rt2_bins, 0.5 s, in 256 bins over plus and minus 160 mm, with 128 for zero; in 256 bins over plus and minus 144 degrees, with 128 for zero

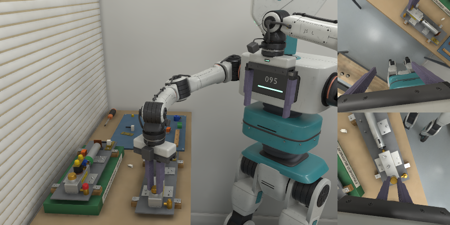R 605 -90 80, 0 0 -100, -28 96 -1, 25. L 291 78 324, 0 0 -100, 0 -100 0, 128. Base. Camera 1098 562 664, -60 -71 -37, -76 65 0

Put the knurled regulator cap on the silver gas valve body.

0 128 128 128 128 128 84 255 128 128 128 128 128 128 0 128 128 128
